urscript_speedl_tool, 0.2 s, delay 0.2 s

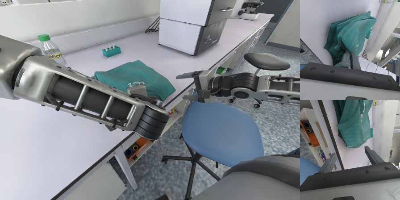R 141 317 396, -64 50 59, -38 -87 32, 88. L -57 297 310, -28 50 82, -18 -87 46, 5. Base. Head -24 45. Camera 389, 0 70 71, 100 0 0

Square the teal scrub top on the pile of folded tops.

speedl(in_tool([-0.003, 0.003, 0.001, 0.00, 0.00, 0.00]), a=5) # right
rq_move(52) # right
speedl(in_tool([0.000, 0.000, 0.000, 0.00, 0.00, 0.00]), a=5) # left
rq_move(255) # left
set_base([0.000, 0.000, 0.00])
set_head([0.00, 0.00])
